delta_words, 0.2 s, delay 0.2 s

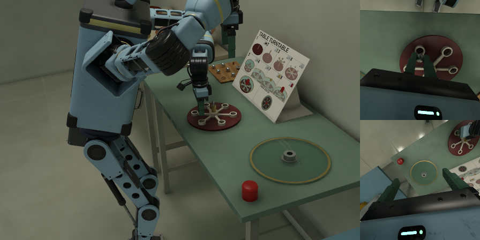R 119 513 1325, 0 100 0, -8 0 100, 110. L 26 903 1616, -1 100 -1, -14 1 99, 20. Base. Camera 976, -4 50 86, 100 7 0

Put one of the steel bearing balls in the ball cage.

R right 0 L left 1 down 27 near 1 tipaway 0 close 19
